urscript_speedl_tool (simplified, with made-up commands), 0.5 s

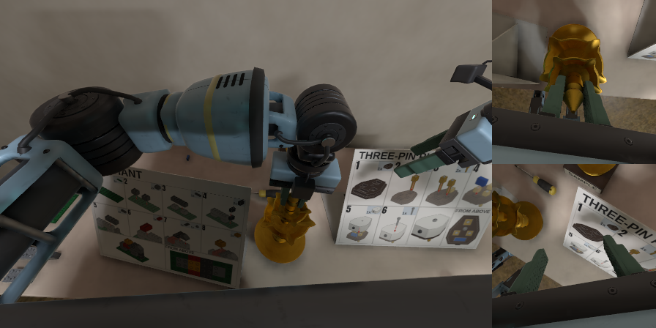R 328 271 250, -25 93 28, 75 0 66, 78. L 100 355 208, 0 100 0, 99 0 -17, 25. Base. Head -3 49. Camera 598, 0 75 66, 100 0 0

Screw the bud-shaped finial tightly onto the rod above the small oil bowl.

right: speedl(in_tool([0.000, 0.000, 0.000, 0.00, 0.00, 0.00]), a=5)
right: rq_move(73)
left: speedl(in_tool([-0.001, 0.001, 0.000, 0.00, 0.00, 1.97]), a=5)
left: rq_move(255)
set_base([0.000, 0.000, 0.000])
set_head([0.00, 0.00])
